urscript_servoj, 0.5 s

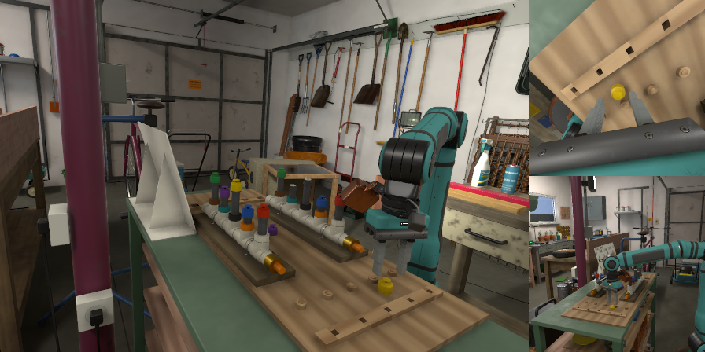R joints -21 -5 104 0 81 135, 573 193 66, 0 0 -100, 91 -41 0, 43. Camera 1126 525 376, -55 -80 -22, -83 55 6
servoj([-0.3606, -0.0803, 1.8155, -0.0012, 1.4091, 2.3489])
rq_move(156)

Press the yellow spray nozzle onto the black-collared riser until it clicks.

servoj([-0.3556, -0.0760, 1.8808, 0.0004, 1.3329, 2.3434])
